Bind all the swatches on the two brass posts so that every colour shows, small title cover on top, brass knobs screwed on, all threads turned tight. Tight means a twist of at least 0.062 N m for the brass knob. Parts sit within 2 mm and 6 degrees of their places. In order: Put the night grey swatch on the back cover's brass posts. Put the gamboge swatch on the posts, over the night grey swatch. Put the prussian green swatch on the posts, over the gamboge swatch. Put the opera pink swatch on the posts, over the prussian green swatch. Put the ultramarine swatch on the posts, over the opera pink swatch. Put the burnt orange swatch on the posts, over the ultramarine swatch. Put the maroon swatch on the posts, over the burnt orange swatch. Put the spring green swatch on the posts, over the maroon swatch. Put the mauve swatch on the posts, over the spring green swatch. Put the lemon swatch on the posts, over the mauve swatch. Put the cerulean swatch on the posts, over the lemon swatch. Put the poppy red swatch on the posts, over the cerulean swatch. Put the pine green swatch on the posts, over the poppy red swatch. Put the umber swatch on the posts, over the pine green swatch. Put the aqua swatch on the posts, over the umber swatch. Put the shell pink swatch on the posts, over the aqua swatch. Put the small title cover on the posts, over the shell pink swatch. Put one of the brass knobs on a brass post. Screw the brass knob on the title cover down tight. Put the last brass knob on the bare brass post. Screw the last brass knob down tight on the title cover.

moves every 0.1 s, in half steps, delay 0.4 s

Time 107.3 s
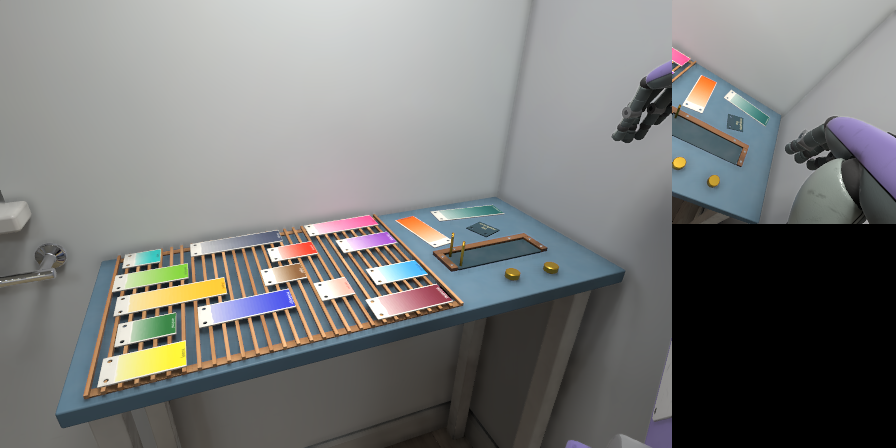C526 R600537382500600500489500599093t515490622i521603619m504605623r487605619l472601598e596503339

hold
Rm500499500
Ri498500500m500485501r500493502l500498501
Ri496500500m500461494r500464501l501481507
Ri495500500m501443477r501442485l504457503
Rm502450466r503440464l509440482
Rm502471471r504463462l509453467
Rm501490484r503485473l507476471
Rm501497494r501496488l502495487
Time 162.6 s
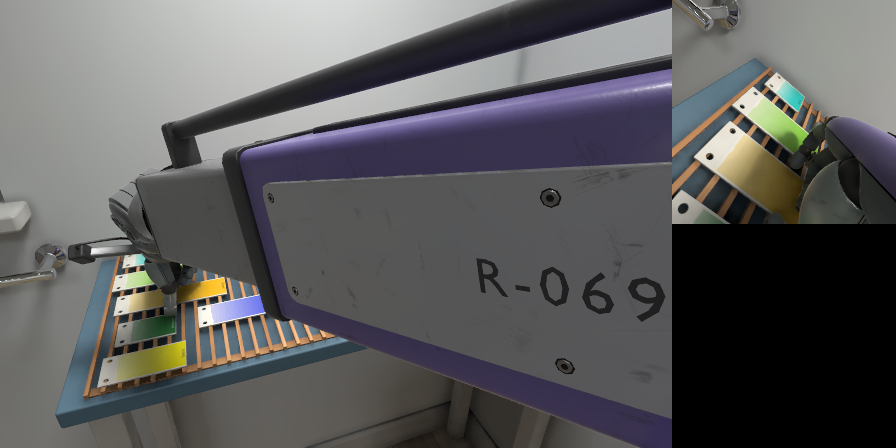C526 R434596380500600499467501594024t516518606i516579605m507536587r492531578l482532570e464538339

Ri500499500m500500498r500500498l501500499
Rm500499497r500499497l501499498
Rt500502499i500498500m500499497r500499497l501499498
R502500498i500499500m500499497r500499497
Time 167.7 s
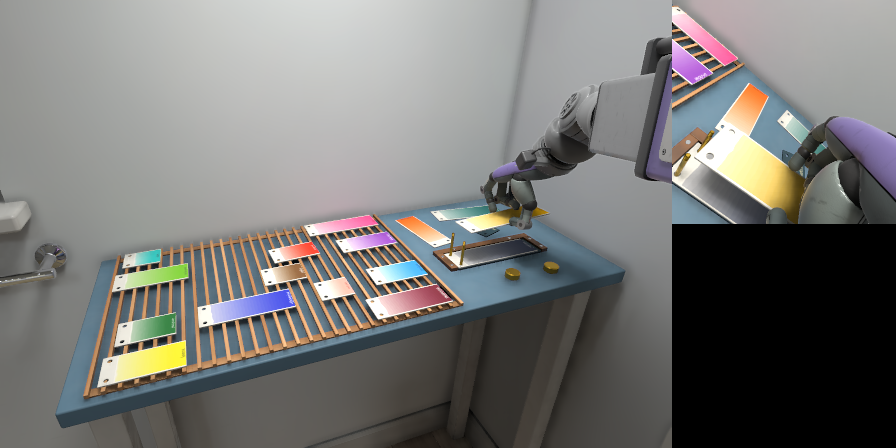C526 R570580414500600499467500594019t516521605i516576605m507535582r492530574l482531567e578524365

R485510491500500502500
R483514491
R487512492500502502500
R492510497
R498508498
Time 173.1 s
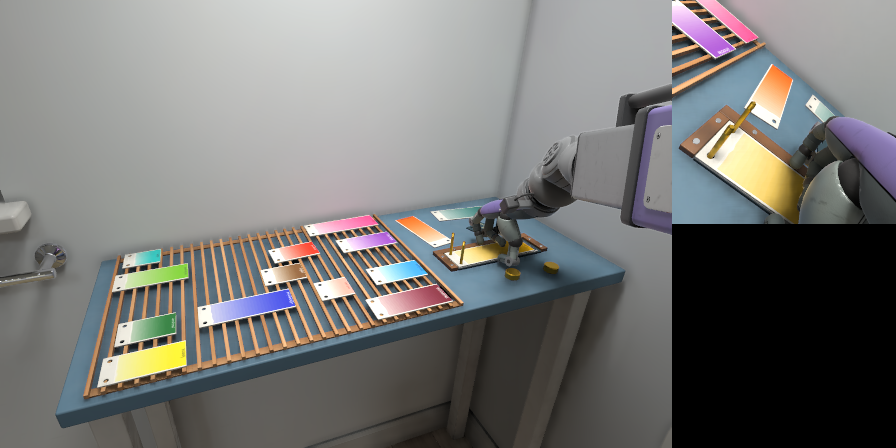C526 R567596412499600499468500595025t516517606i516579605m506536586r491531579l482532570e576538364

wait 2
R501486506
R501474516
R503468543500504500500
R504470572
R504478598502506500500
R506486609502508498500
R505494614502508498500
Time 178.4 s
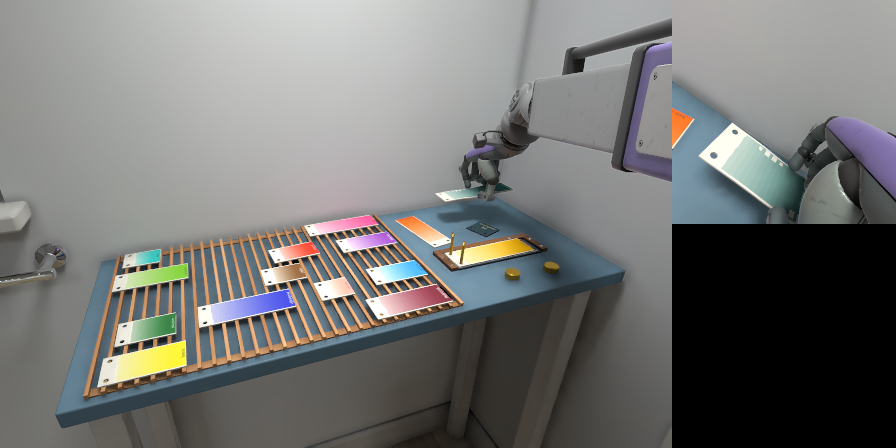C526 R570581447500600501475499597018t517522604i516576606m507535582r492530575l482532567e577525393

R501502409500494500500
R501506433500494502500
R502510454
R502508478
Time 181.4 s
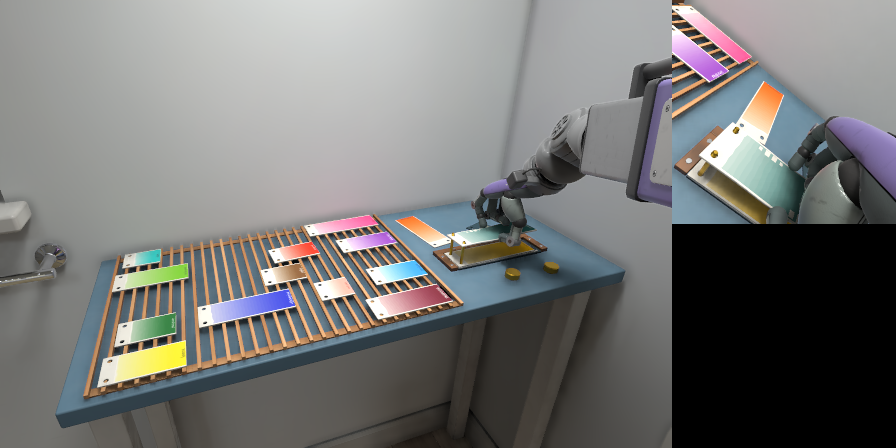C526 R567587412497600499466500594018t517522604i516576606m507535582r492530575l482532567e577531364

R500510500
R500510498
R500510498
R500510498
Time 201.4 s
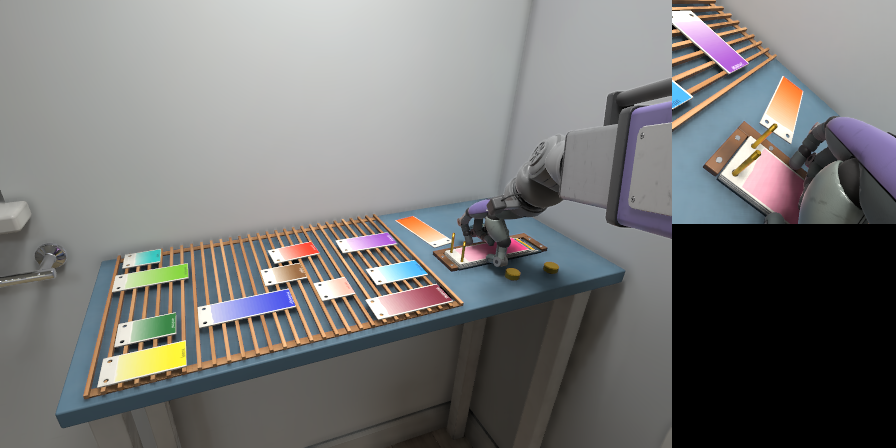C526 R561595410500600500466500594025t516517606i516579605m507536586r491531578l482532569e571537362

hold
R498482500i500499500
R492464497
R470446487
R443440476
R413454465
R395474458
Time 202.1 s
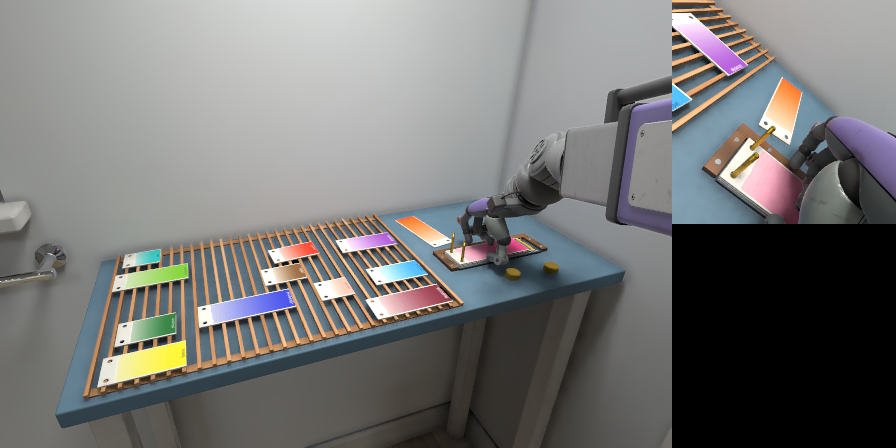C526 R561592410500600500466500594025t516517606i516579605m507536586r491531578l481532570e571535362

R386492455
R384498454
R384498454
R384498454
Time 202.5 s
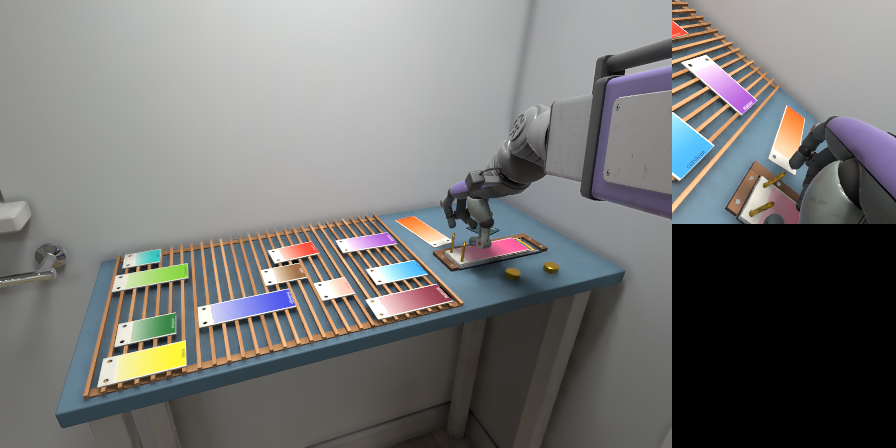C526 R546583404500600500466500594025t516517606i516578605m507536586r491531578l481532570e558527355

R386498455500502500500
R386500455
R384500454
R386498455
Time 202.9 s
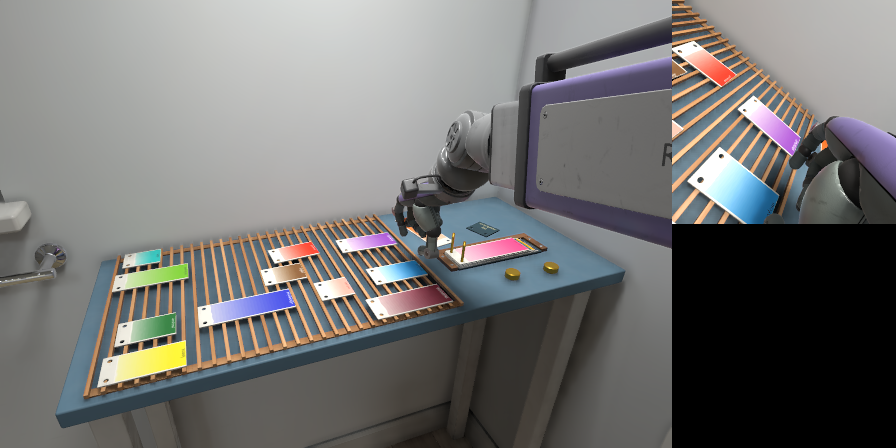C526 R523583396500600500466500594025t516517606i516578605m507536586r491531578l481532570e540526347

R386498455
R386498455
R384498454
R388502457
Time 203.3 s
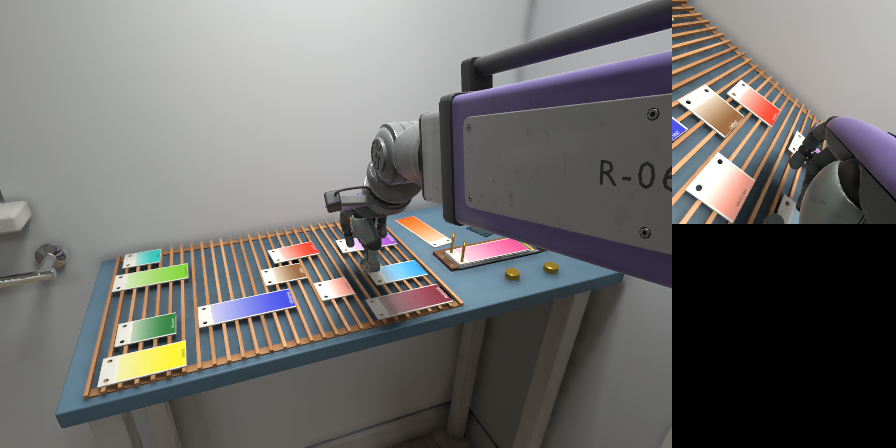C526 R500583387501600500467500594025t516517606i516578605m507536586r491531578l481532570e521526339

R395514458
R411528465
R441538476
R472538487
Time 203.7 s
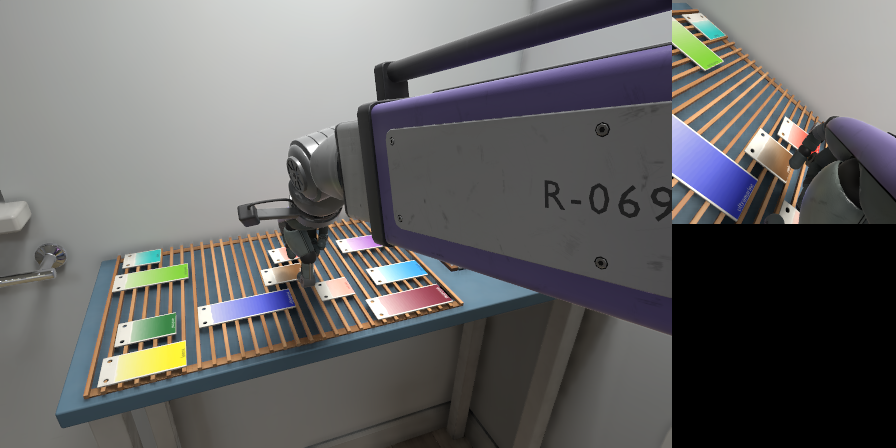C526 R478583378501600500467500594025t516517606i516578605m507536586r491531578l481532570e503527332

R493526495
hold
hold
hold
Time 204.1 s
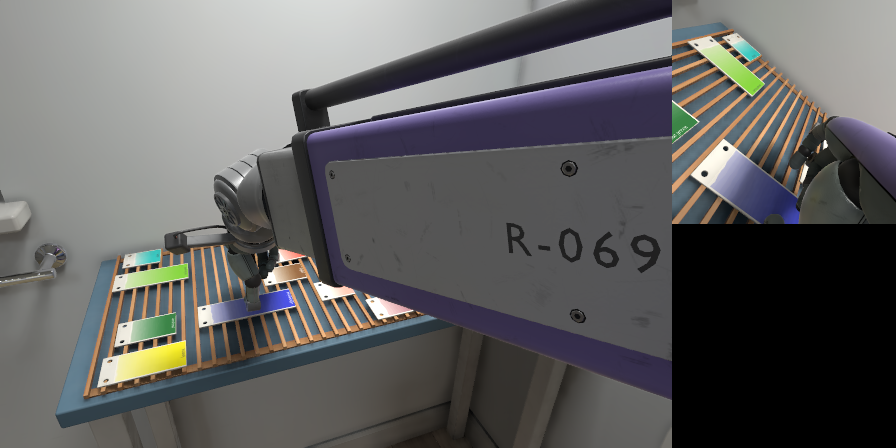C526 R464590373501600500467500594025t516517606i516578605m507536586r491531578l481532570e492532329

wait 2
R504498501
hold
R504498501
hold
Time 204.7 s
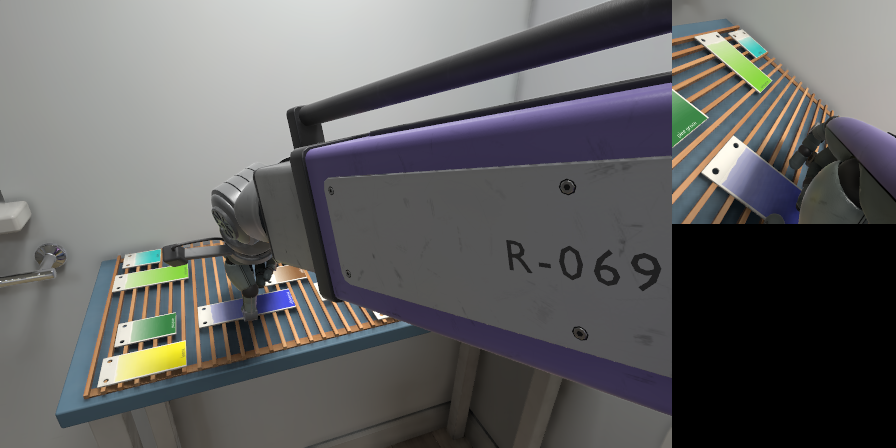C526 R464592373500600500467500594025t516517606i516578605m507536586r491531578l481532570e492533329

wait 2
R502508500
R502516500
R502522500
R502518500
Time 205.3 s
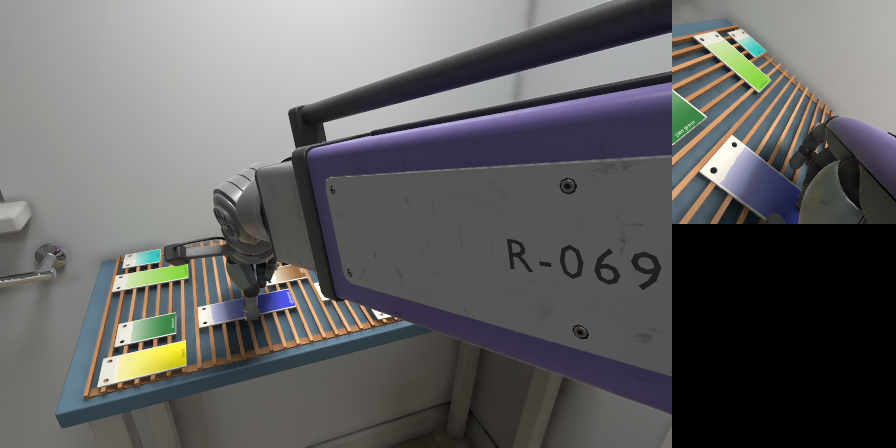C526 R465592373500600500467500594025t516517606i516578605m507536586r491531578l481532570e492533329

R502512500
hold
hold
Rt501502500i500498500
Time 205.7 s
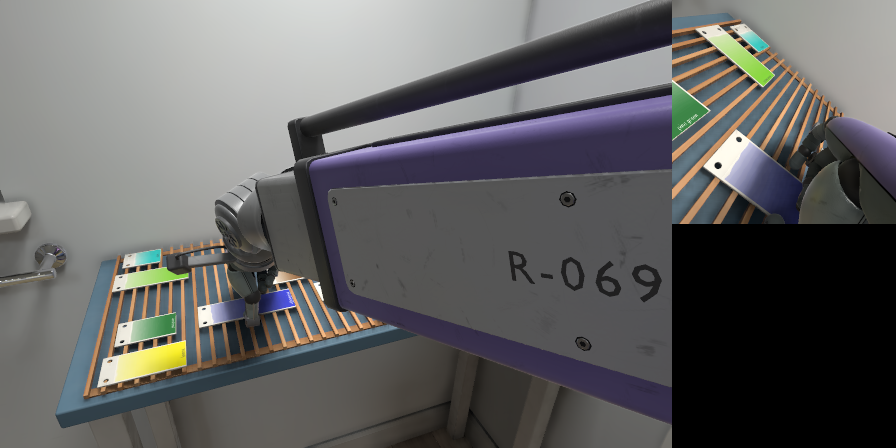C526 R465595373500600500467500594025t516517606i516578605m507536586r491531578l481532570e492536330

Rt501504498i501495500
hold
Rt501504498i501495500
Rt500501500i500499499m500500499l501500500
Rm500499498r500499497l501500498
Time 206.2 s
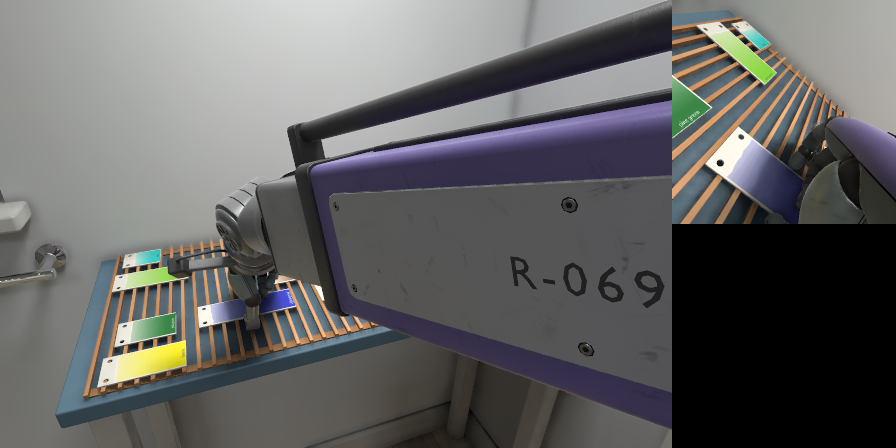C526 R465596373500600500467500594023t516518606i516577605m507536586r491531578l481532570e492537330

Ri500499500m500499497
Rr500499496l501500498
hold
hold
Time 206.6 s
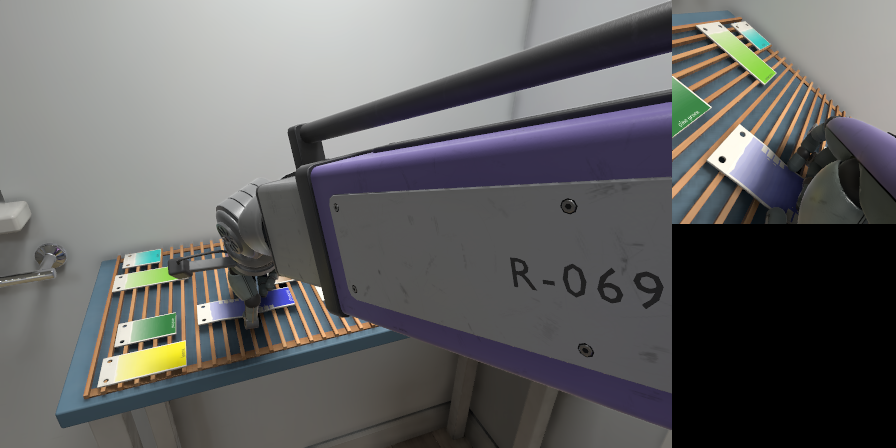C526 R465596373500600500467500594019t517521605i517575605m507536585r491531578l482532570e492537330

R502498500
R502494500
R504480501
R506462501
R517438505t500502499i500498499m500500499l501500500
R535422512
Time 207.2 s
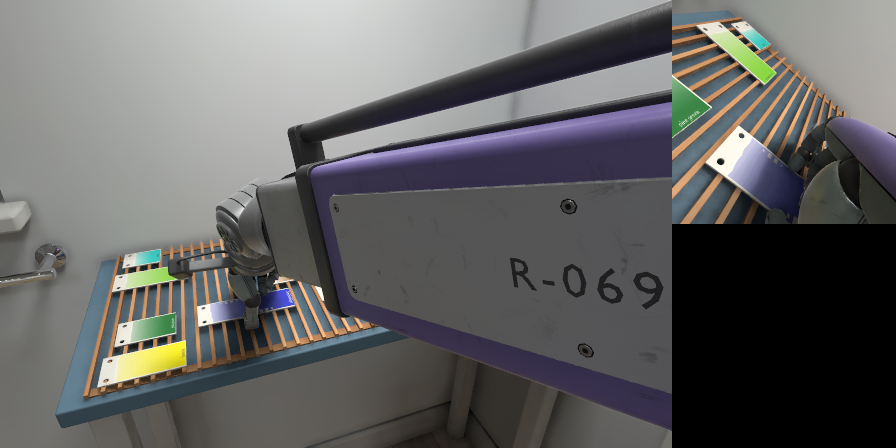C526 R465596373500600500467500594019t517521605i517575605m507535583r491530575l482532567e492537330

R563428523
R590448533t500501500
R607472538
R613488541
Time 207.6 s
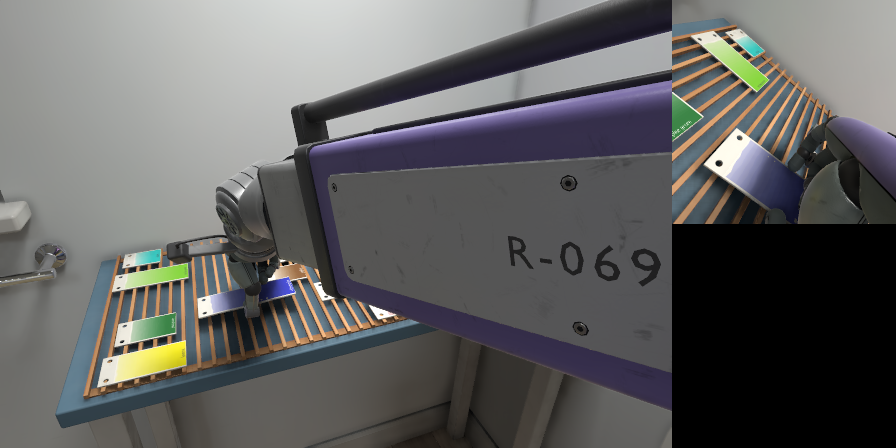C526 R466587374500600500467500594019t517521605i517575605m507535583r491530575l482531567e495528330

R614496543
R614498543
R614498543
R613500541
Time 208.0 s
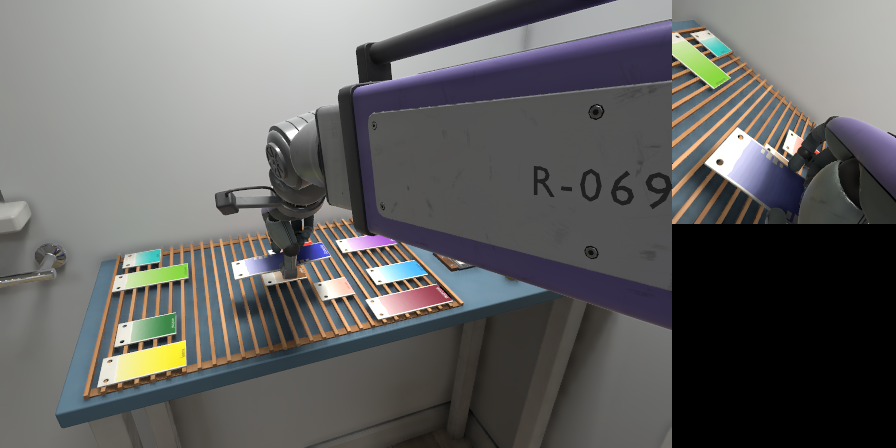C526 R481579379500600500467500594019t517521605i517575605m507535582r491530575l482531567e506523333

R614500543
R613500541
R614498543
R615498541
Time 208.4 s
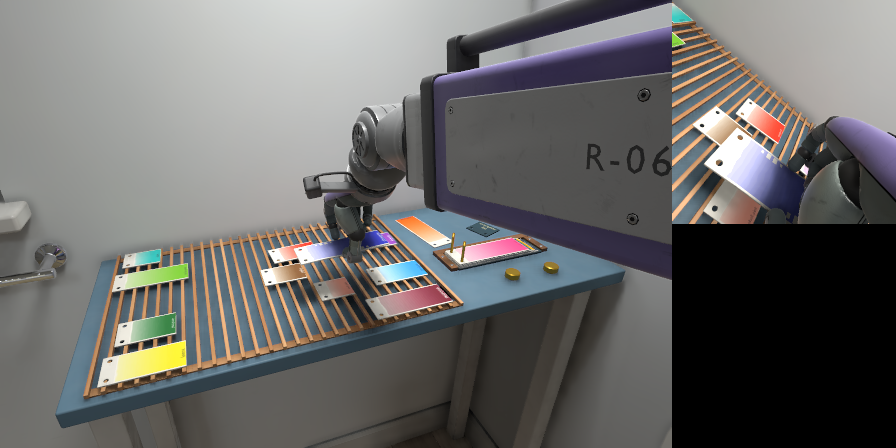C526 R505578389500600500466500594019t517521605i517575605m507535582r491530575l482531567e528522342

R614498543
R613498541
R613500541
R613500541
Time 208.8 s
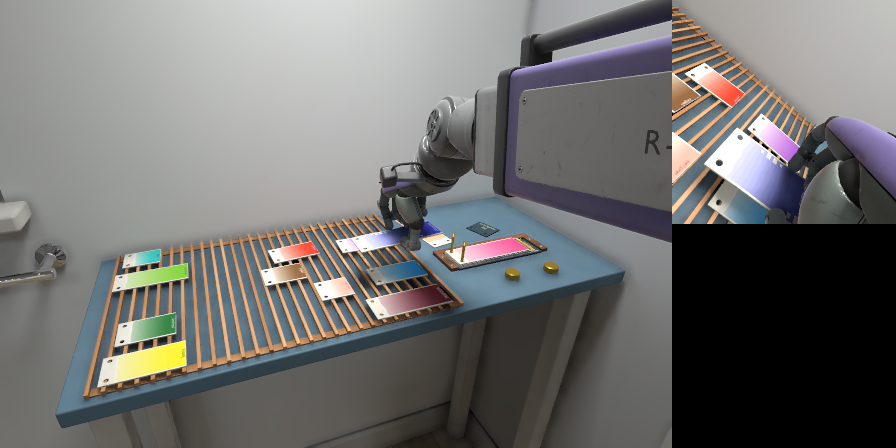C526 R527578397500600500466500594019t517521605i517575605m507535582r491530575l482531567e546523349

R607498540
R597498537
R573504526
R548510518
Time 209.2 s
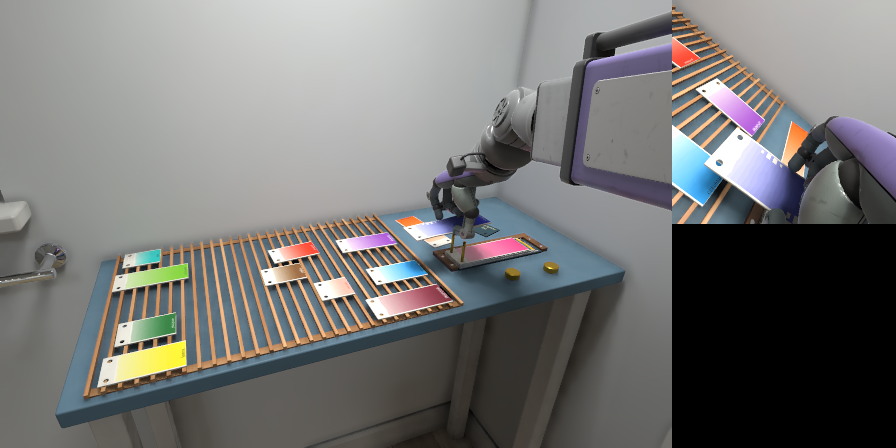C526 R549578406500600500467500594019t517521605i517575605m507535582r491530575l482531567e563523357

R523508508
hold
hold
hold
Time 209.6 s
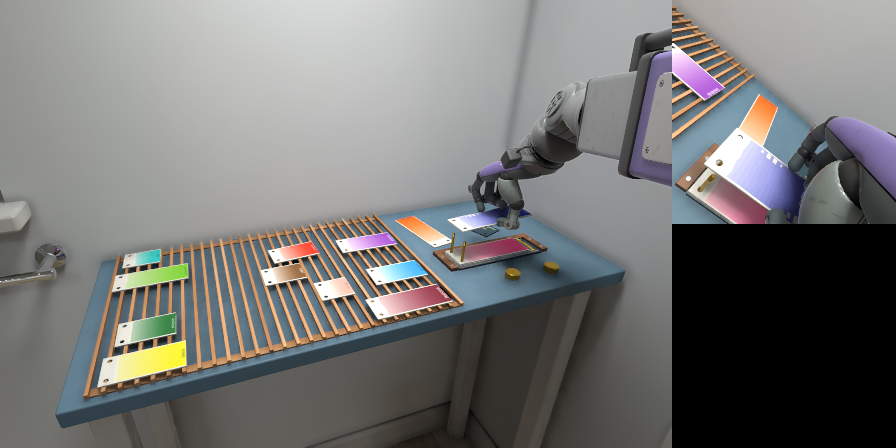C526 R565579412500600500466500594019t517521605i517575605m507535582r491530575l482531567e574523363

hold
hold
R498498498
hold
hold
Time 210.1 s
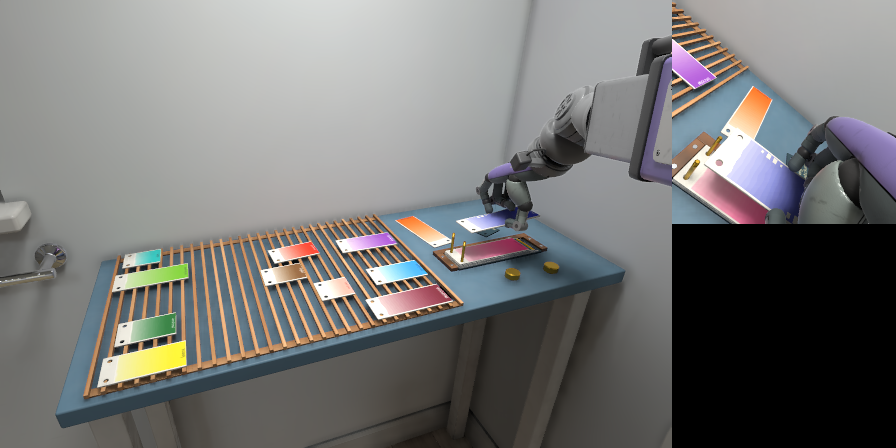C526 R568580413500600500467500594019t517521605i517575605m507535582r491530575l482531567e577524364

hold
R492504497
R487510496500498502500
R485514493
R487514494
R490512496500500502500
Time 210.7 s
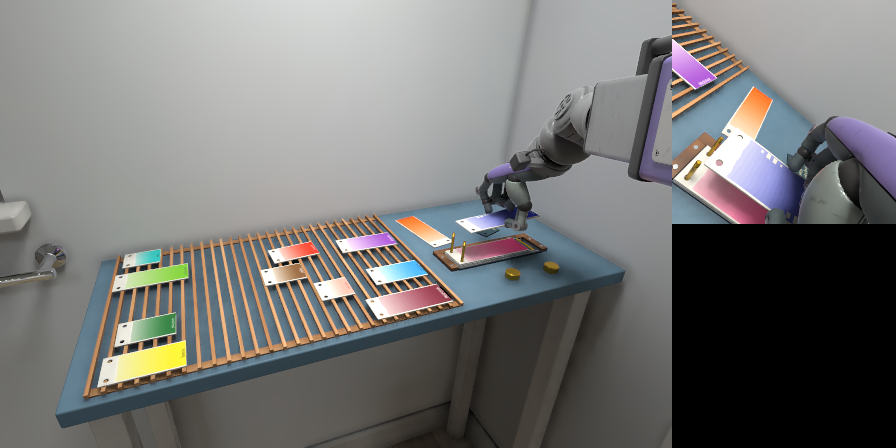C526 R568580413500600500467500594019t517521605i517575605m507535582r491530575l482531567e576524364

R496510497
R500510498
R500508498
R500508500
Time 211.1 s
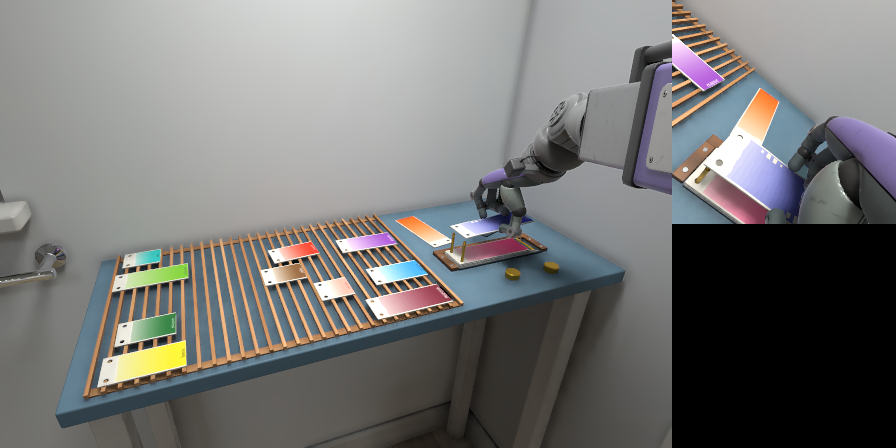C526 R565582412499600500466500594019t517521605i517575605m507535582r491530575l482531567e575526363

R500508500
R500506500
R500502498
R500500498
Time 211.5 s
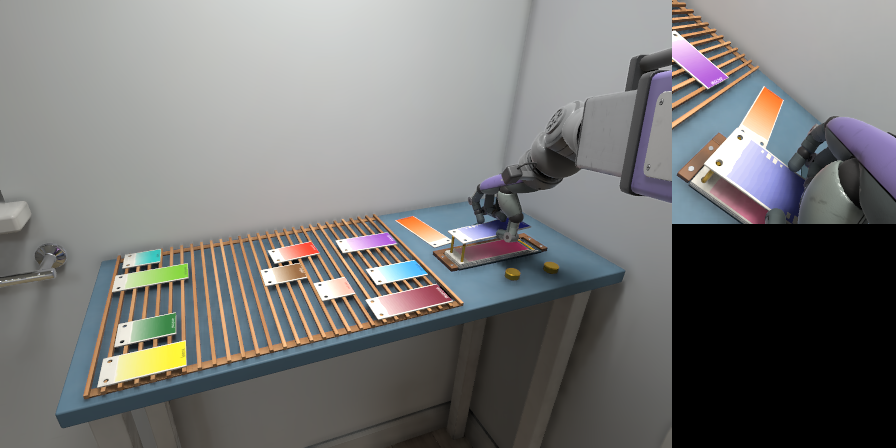C526 R565585412499600499466500594019t517521605i517575605m507535582r491530575l482531567e575529363

hold
hold
R502502500
R502504500
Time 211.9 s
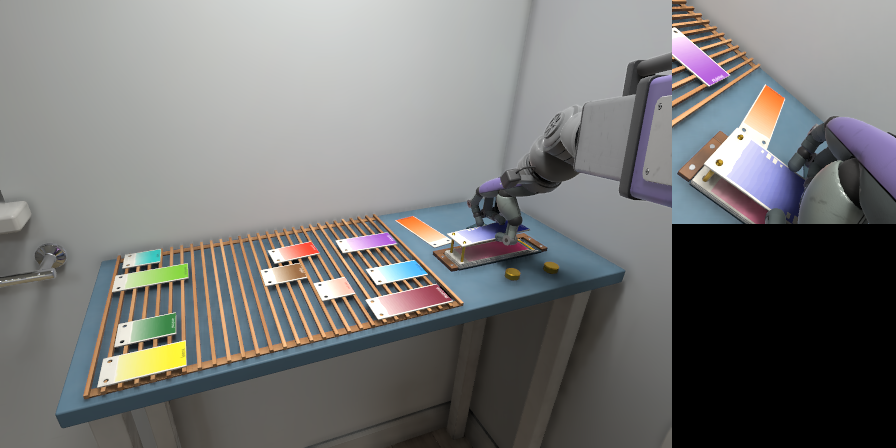C526 R565586412499600499466500594019t517521605i517575605m507535582r491530575l482531567e575530363

R500506498
R500508498
R500510498
R500510500
R500510500
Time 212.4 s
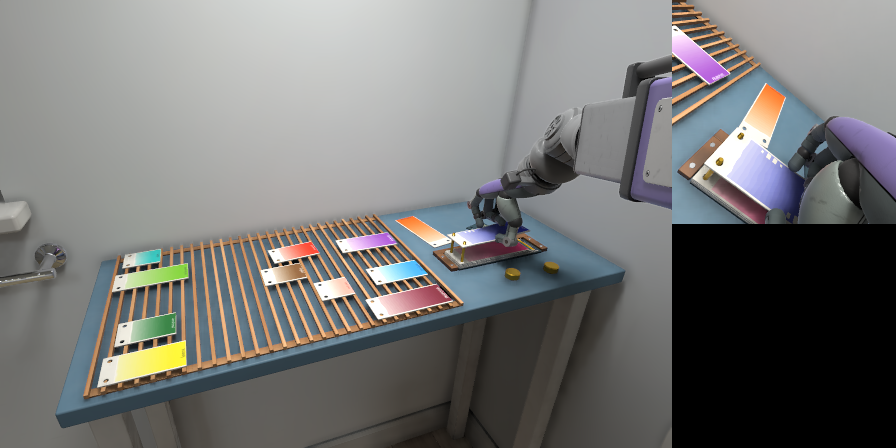C526 R565587412499600499466500594019t517521605i517575605m507535582r491530575l482531567e575530363

R500510500
R500510498
R500508498
R500510498
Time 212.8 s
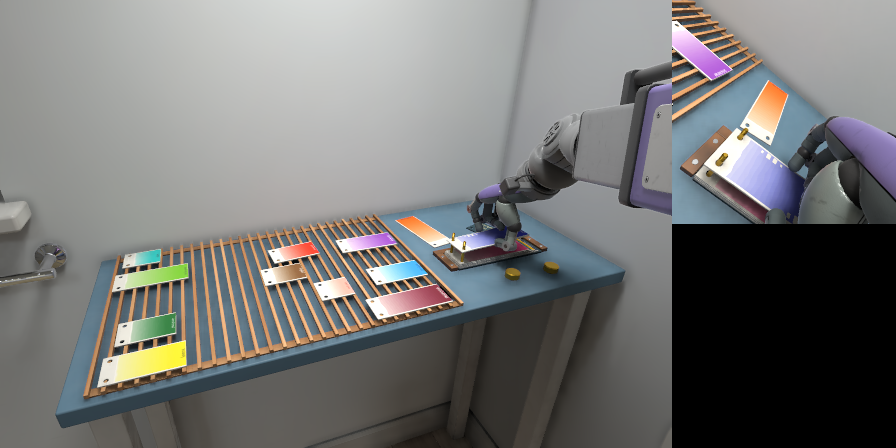C526 R565589412499600499466500594019t517521605i517575605m507535582r491530575l482531567e575532363

R500510498
R500510498
R500508500
R500510500
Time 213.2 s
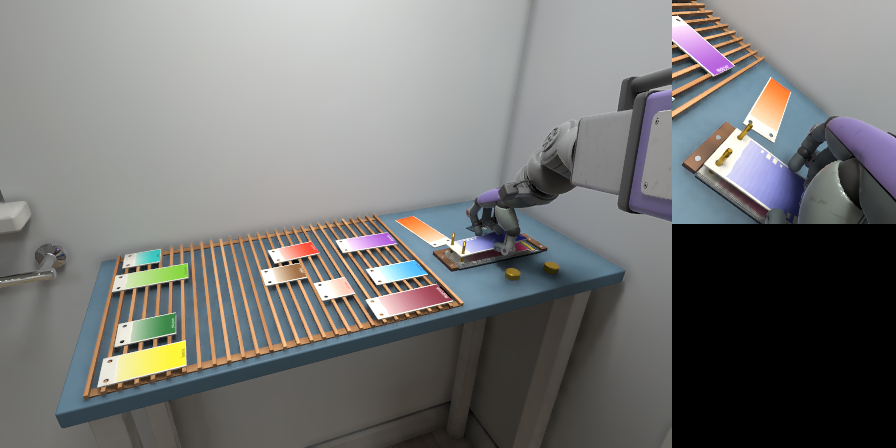C526 R565591412499600499466500594019t517521605i517575605m507535582r491530575l482531567e575534363

R500510500
hold
hold
hold
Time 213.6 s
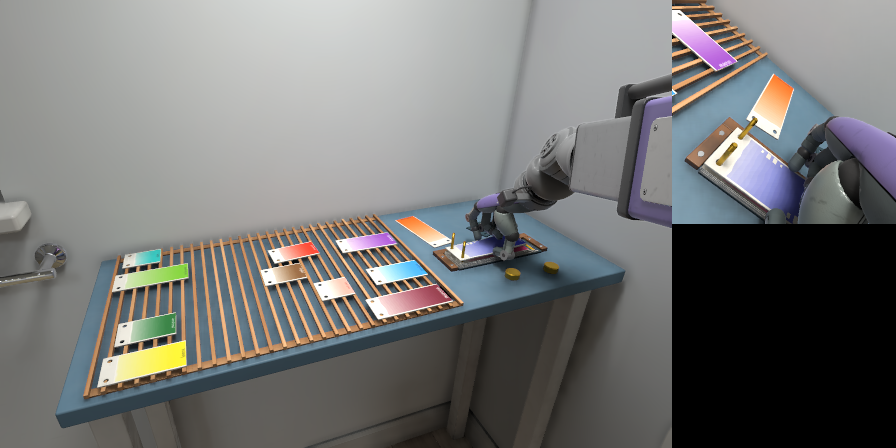C526 R565594412499600499466500594019t517521605i517575605m507535582r491530575l482531567e575536363

Ri500499500
Rt500499500i500499500r500500501l500500501
Ri500501500r500500501l500500501
Rr500500499l501500500
Rt500498501i500502500r500500499l501500500
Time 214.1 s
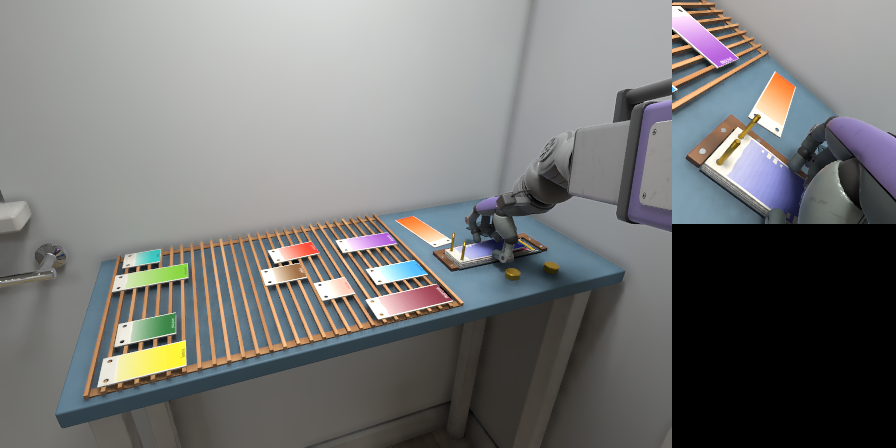C526 R565594412499600499466500594019t517521605i517575605m507535582r491530575l482531567e575537363

Rt499497501i499503500m500501502r500500501l500501502
Rm500501503r500501502
Ri500502500m500501503r500501502
Rm500500502l500501502
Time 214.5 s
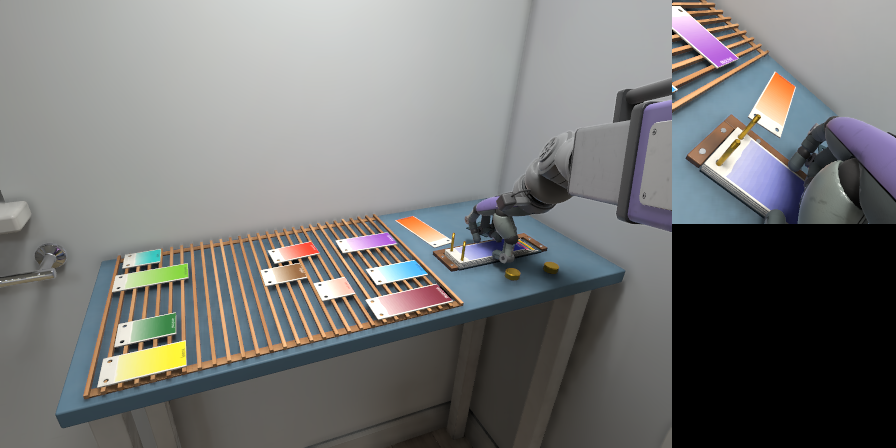C526 R565594412499600499466500594020t517520605i517576605m507535582r491530575l482531567e575537363

Rr500500501
hold
Rm500500501l501500501
hold
R500496500
R499488504500506500500
R494478513500518500500
R485476530500538498500
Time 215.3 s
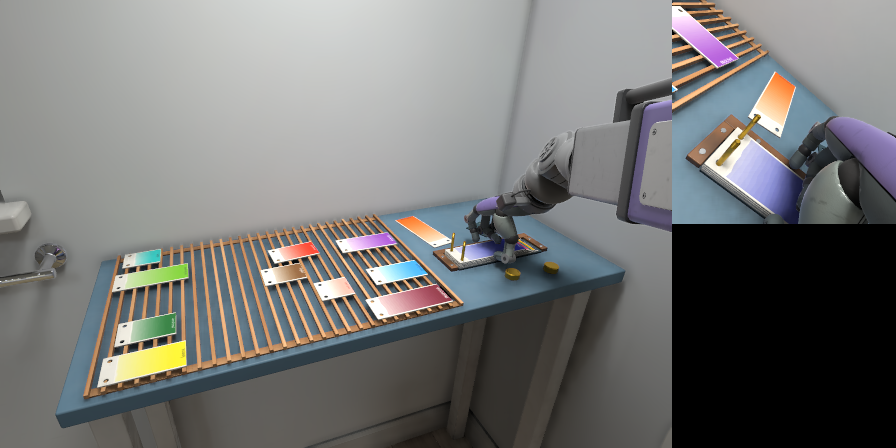C526 R565594412499600499466500594025t516517606i516579605m507536587r491531578l482532570e575537363

R476480547500558498500
R468488558500572498500
R465494563500578500500
R463496565502582498500
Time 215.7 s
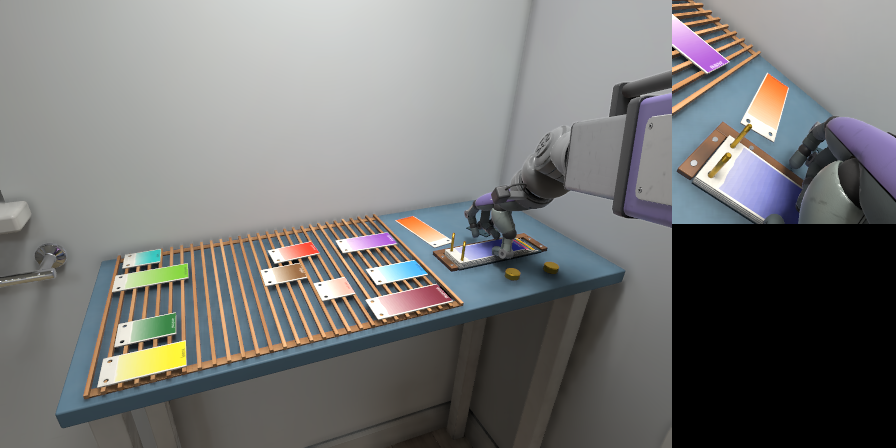C526 R564591414499600499478500597025t516517606i516579605m507536587r491531578l482532570e571534365

R461496562502584498500
R457496554503584496500
R452498545500582498500
R445502525500578498500
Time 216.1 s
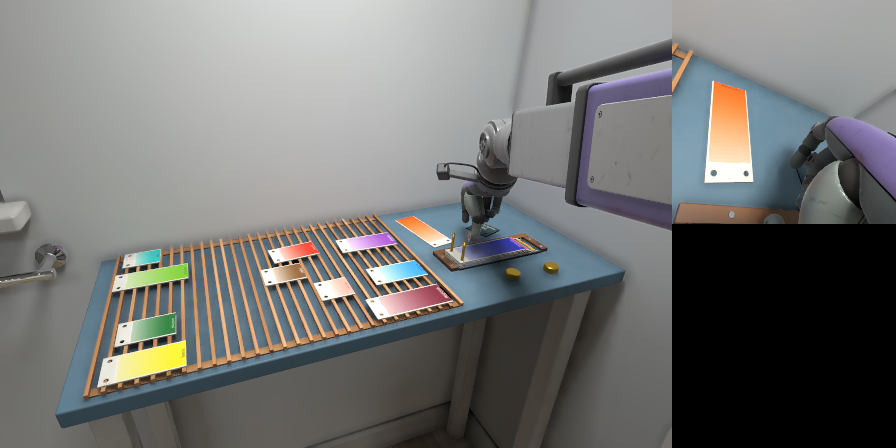C526 R558590425498600499520501598025t516517606i516579605m507536587r491531578l482532570e559533371

R443506511500572498500
R455516501500552498500
R474522498498532500500
R490516496498514500500
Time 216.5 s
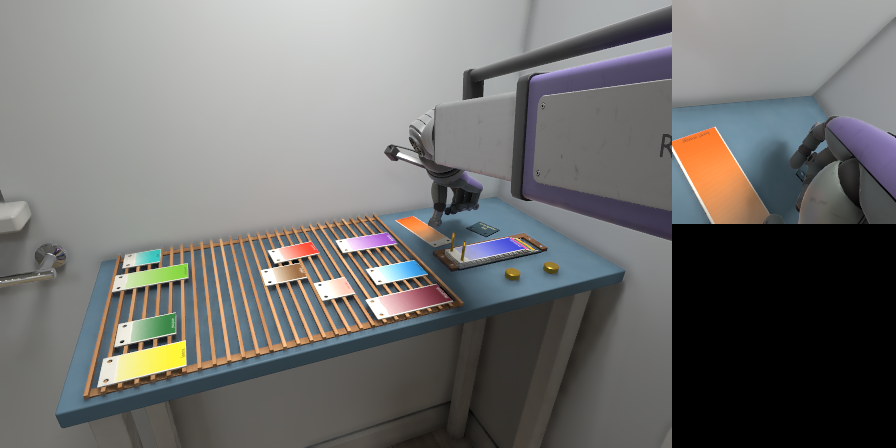C526 R548590435499600500573500568025t516517606i516579605m507536587r491531578l482532570e534534389

R496506497
hold
hold
hold
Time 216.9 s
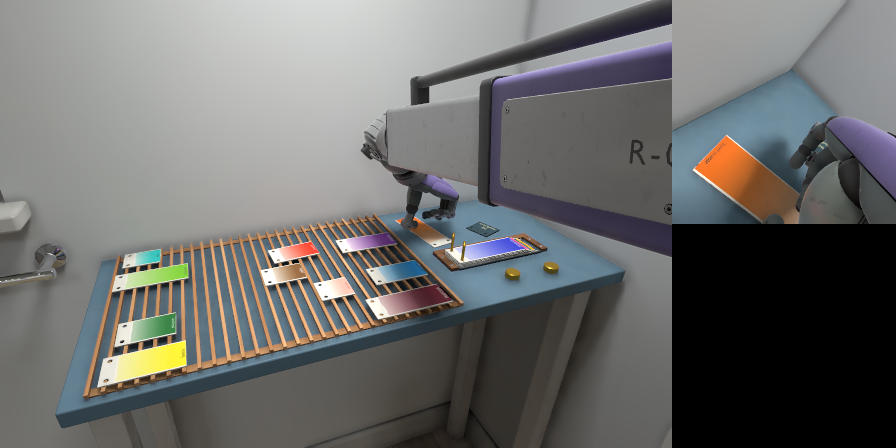C526 R542594435500600500588500547025t516517606i516579605m507536587r491531578l482532570e524537395

hold
hold
R502498498
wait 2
R502506498
R505516497
R505522497
R502520498
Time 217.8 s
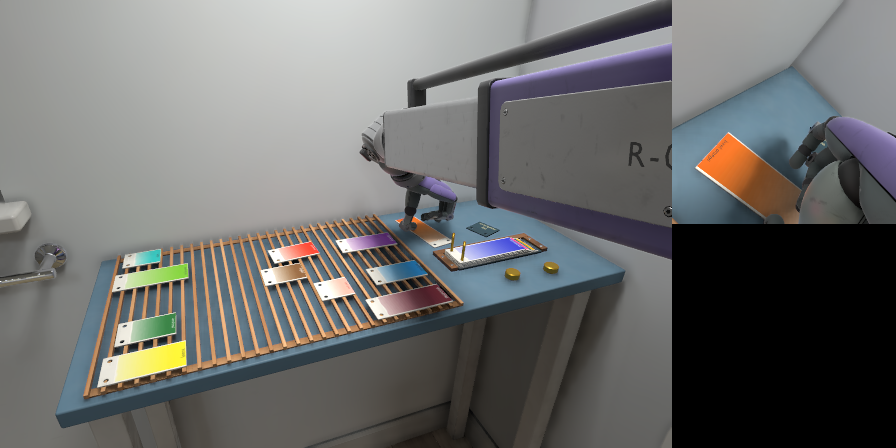C526 R542594435500600500588500547025t516517606i516579605m507536587r491531578l482532570e524537395

R500512500
hold
Rt501500500
hold
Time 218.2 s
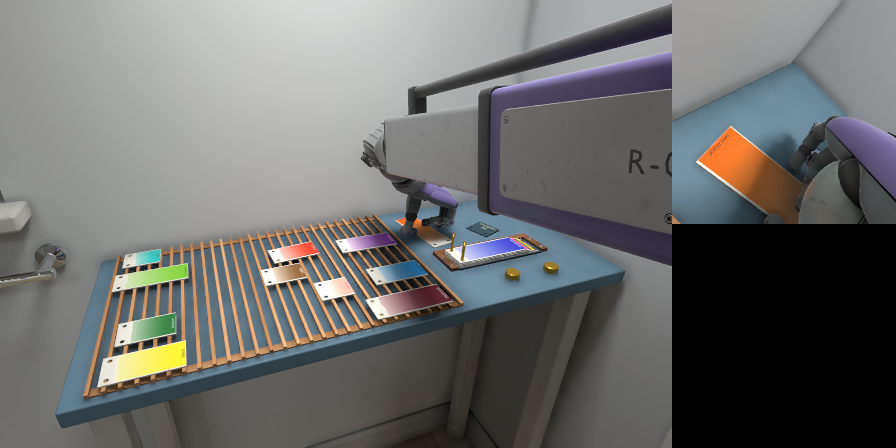C526 R542598435500600500588500547025t516517606i516579605m507536587r491531578l482532570e524541395

hold
Rt501503499i500497500
Rt501504498i500495500
Rt501504498
Rt501504499i501495500
Rt500501500i500499500m500500499r500500498l500500499
Rm500499497r500499497l501500498
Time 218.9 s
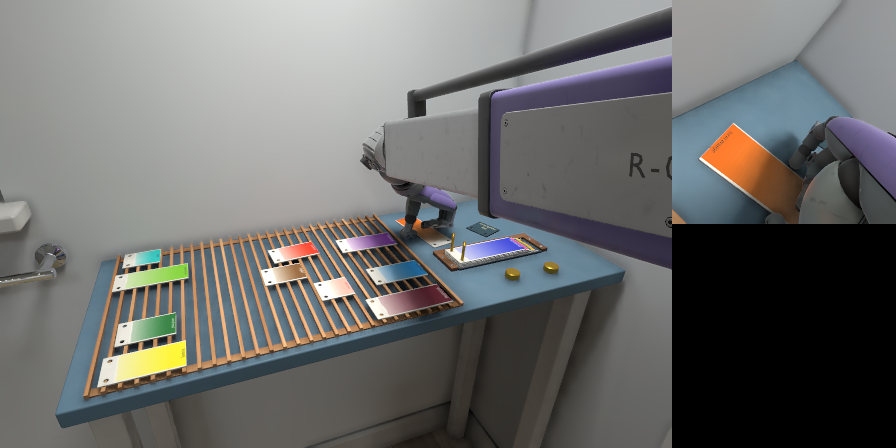C526 R542598435500600500588500547023t516518606i516578605m507536587r491531578l482532570e524541395

Rr500499496
Rt500502500i500499500m500499497l501499498
hold
Rr500500498
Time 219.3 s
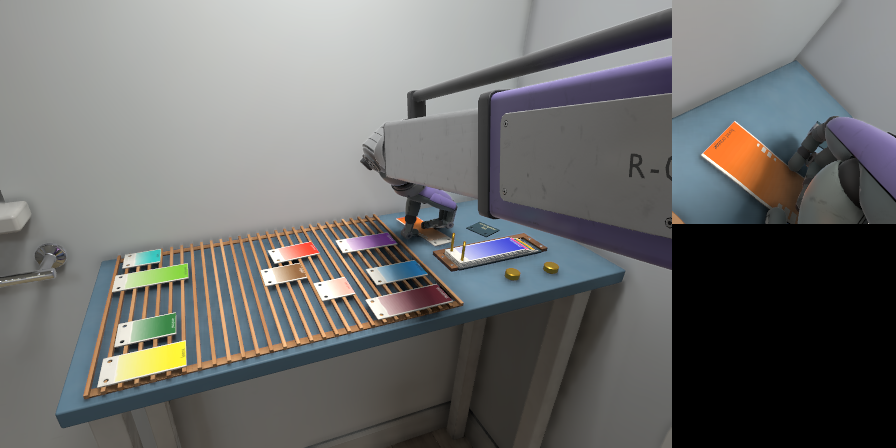C526 R542598435501600500588499547019t517521605i517575605m507536587r491531578l482532570e524541395

Rm500500499
hold
R500498498
R500494498
R500480498
R500462498
R495438491
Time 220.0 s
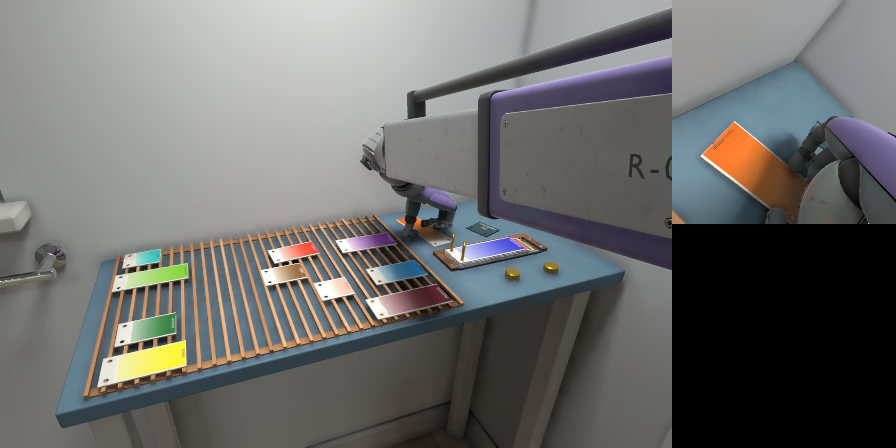C526 R542598435501600500588499547019t517521605i517576605m507535582r492530574l482531567e524541395

R485426481
R463440455500504500500
R441468431
R425488414500506500500
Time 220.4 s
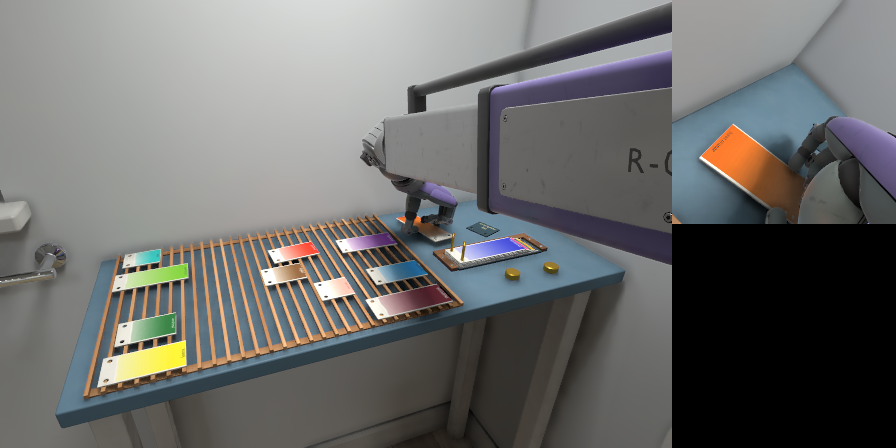C526 R542594435500600500588500547018t517522605i516576605m507535582r492531574l482531567e524536394

R422496410500506502500
R422498410500506502500
R424500410500506502500
R422500410498506500500
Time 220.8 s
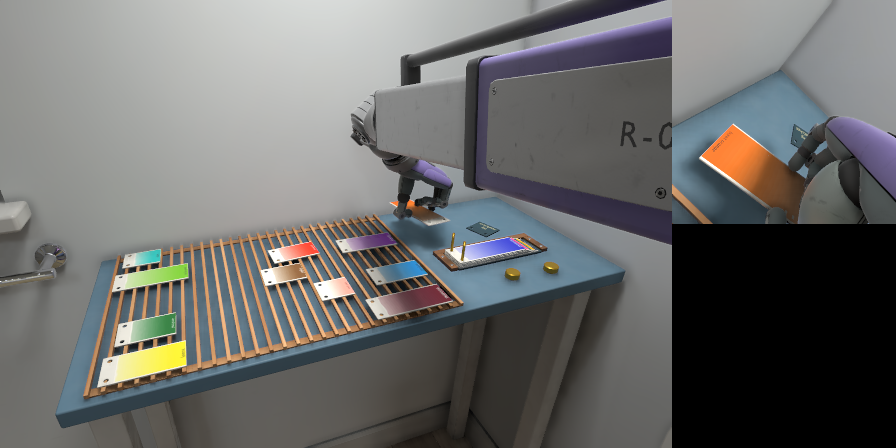C526 R535584427500600500589500545018t517522605i516576605m507535582r492531574l482531567e518529387

R422500410498506500500
R421500412498506500500
R422500410500506502500
R423500412498506502500
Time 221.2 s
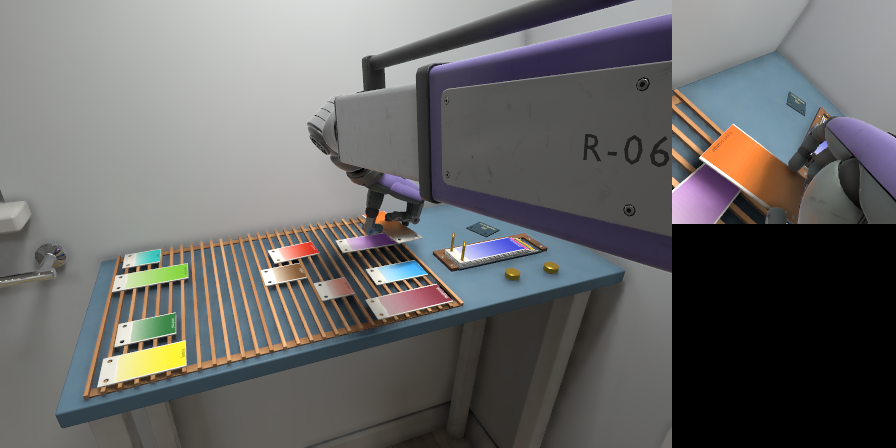C526 R518584408500600501591500541018t517522605i516576605m507535582r492531574l482531567e502528368

R424500410498506502500
R423502412498506502500
R427510417500506502500
R445534438
